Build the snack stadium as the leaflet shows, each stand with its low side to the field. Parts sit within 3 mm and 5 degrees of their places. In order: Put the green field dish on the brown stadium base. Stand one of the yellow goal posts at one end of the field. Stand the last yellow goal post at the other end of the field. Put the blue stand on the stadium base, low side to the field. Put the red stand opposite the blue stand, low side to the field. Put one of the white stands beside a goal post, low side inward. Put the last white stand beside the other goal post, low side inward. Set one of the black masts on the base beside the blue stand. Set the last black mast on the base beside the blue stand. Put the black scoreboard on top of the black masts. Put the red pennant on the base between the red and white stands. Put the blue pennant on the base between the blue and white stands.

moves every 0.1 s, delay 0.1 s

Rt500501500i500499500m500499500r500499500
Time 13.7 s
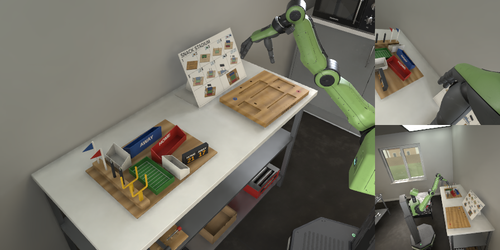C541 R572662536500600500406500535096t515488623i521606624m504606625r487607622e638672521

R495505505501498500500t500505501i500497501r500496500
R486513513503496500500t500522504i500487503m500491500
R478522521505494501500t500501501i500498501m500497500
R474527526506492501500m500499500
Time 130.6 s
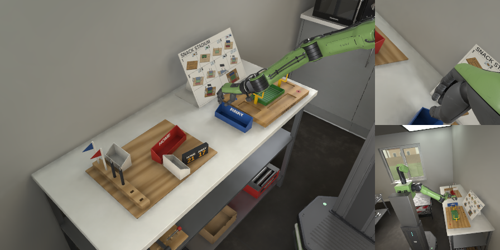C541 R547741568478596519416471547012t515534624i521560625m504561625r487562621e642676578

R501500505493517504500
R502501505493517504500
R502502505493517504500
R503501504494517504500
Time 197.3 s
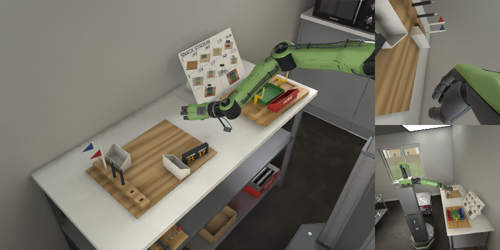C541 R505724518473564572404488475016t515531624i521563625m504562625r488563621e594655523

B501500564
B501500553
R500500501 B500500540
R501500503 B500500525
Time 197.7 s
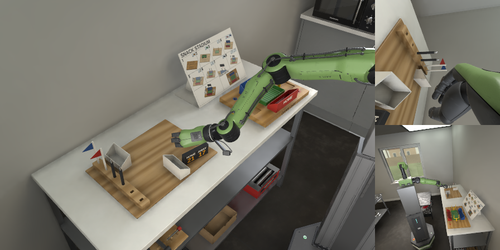C541 R497724480460564566410488457016t515531624i521563625m504562625r488563621e583655503

B500500510
R500500503
hold
hold
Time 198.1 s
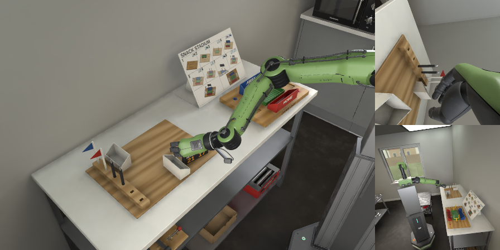C541 R496724471457564564412488453016t515531624i521563625m504562625r488563621e581655498

hold
R499501500
R493509505500496497500
R485520509501492494500
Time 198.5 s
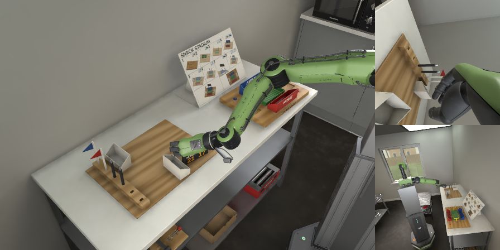C541 R496724472457564564412488453016t515531624i521563625m504562625r488563621e581655498

R482528512501489493500
R483532511501487493500
R489529509501487495500
R494523506500489497500
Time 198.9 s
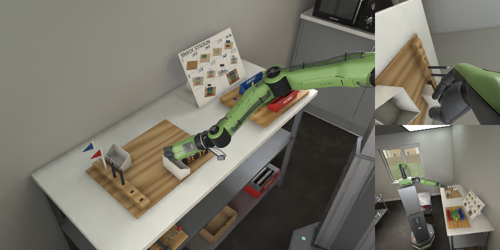C541 R489735476454567559419497441016t515531624i521563625m504562625r488563621e584664495

R498512503500493499500
hold
R500500500500500500500
hold
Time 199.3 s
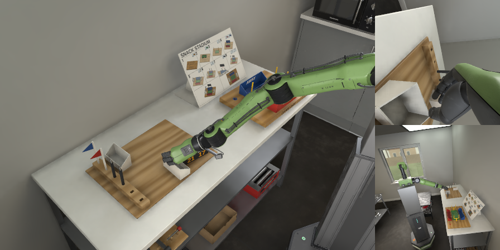C541 R487742477451568554426500433016t515531624i521563625m504562625r488563621e586669493

hold
hold
hold
R499505500
R499511500499500499500
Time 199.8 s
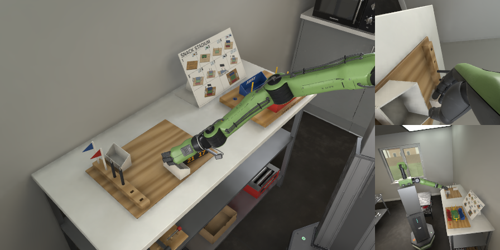C541 R487742477451568554426499433016t515531624i521563625m504562625r488563621e586669493

R500514499
R500514499499500499500
R500513500499500499500
R500512500499500499500
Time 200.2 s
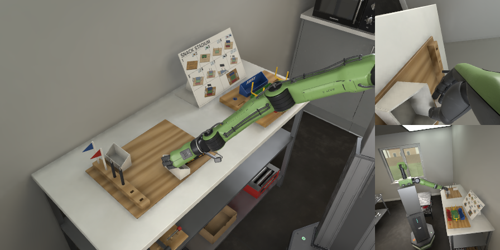C541 R487748477452570553426500433016t515531624i521563625m504562625r488563621e587674488

R500507500
hold
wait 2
Rt500505500i500495500m500495500r500496500
hold
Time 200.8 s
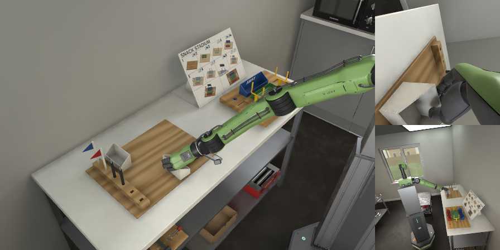C541 R487750477452571553426500433016t515531624i521563625m504562625r488563621e587676485

R500500499t500505500i500495500m500495500r500496500
Rt499505500i500495500m500495500r500496500
Rt499504500i500495500m500495500r500496500
Rt500505500i500494500m500494500r500496500
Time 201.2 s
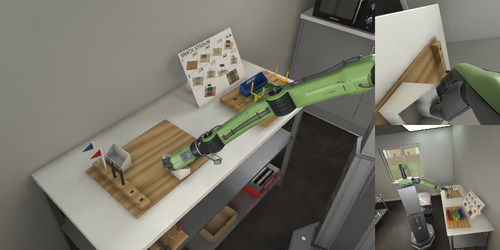C541 R487751477452571553426500433005t515537625i521557626m504556626r488558621e587676485

R501497500t500501500i500497500m500499500r500494500
R500491501500500501500t502517493i499492496m500496497r500493500
R498483498500500502500t504532483i498484491m501492494
R497477494500501502500t506541475i498477487m501488493
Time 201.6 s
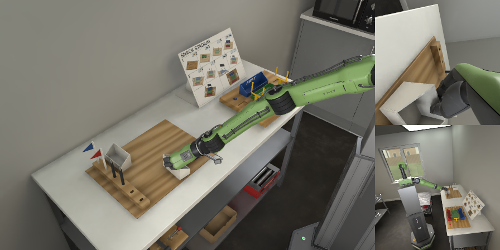C541 R487749477452570553426500433000t515539625i521553626m504553626r487551622e587675486

R494473483501501503500t505537477
R488472471501501504500t505535479i501473486
R483470462501501504500t504534479
R482469459501501504500
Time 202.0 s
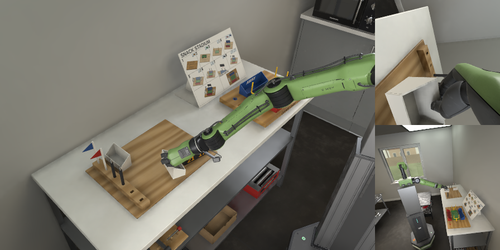C541 R483738471450568554425497434000t516543623i520555626m505553625r488549621e584671488

R484466460501501503500
R485463463501501503500
R487461465501501502500
R488460466501501502500
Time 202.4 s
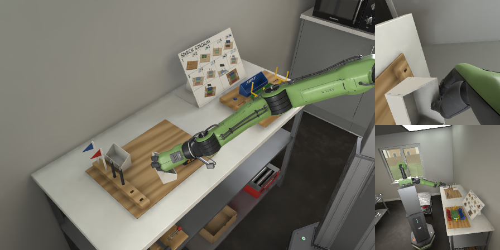C541 R476724454447565555424494435000t517543623i521555626m506553625r488549621e581671478

R490461468
R493464474
R495473482500501500500t503534480m499487493
R498487493
